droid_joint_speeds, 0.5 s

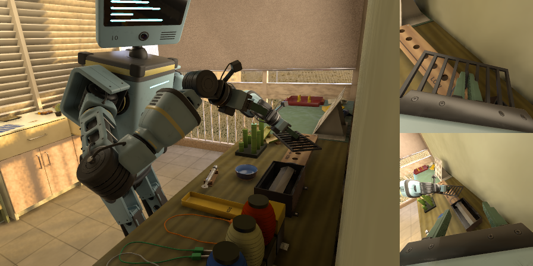R joints 68 52 -34 121 -103 61 7, 503 -161 417, 57 68 -47, 76 -64 -1, 73. L joints 82 39 -81 91 -156 74 83, 646 275 186, 71 28 -65, 37 -93 1, 8. Torso joints 493. Base. Camera 590 -940 609, -30 90 -32, 95 30 -6

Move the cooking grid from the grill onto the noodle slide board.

[0.06, -0.45, -0.40, -0.44, -0.08, 0.09, -0.41, 0.34, -0.22, -0.10, -0.05, -0.45, -0.19, -0.25, 0.21, 1.00, 0.001, 0.000, 0.000, 0.000]
